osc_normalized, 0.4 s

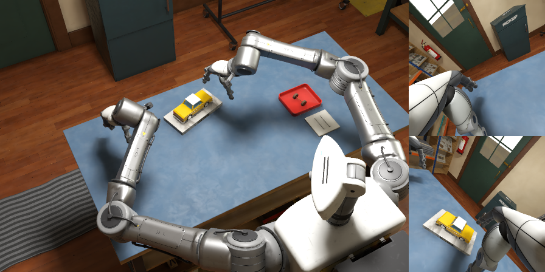R 746 -35 168, 1 0 -100, 96 28 1, 104, tips 9 -10 133, 25 112 135, 7 113 135, -11 44 71. L 771 347 118, 0 0 -100, -96 -30 0, 104, tips 9 10 133, 25 -113 135, 7 -112 135, -10 -43 71. Base. Camera -300 551 1477, 53 -27 -80, -45 -89 0

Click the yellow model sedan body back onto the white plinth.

[-0.023, -0.025, 0.002, 0.000, 0.000, 0.000, -1.00, 0.000, 0.000, 0.000, 0.000, 0.000, 0.000, 0.000, 0.000, 0.000, 0.000, 0.000, 0.000, 0.000, 0.000, 0.000, 0.000, 0.000, 0.000, -1.00, 0.000, 0.000, 0.000, 0.000, 0.000, 0.000, 0.000, 0.000, 0.000, 0.000, 0.000, 0.000, 0.000, 0.000, 0.000]
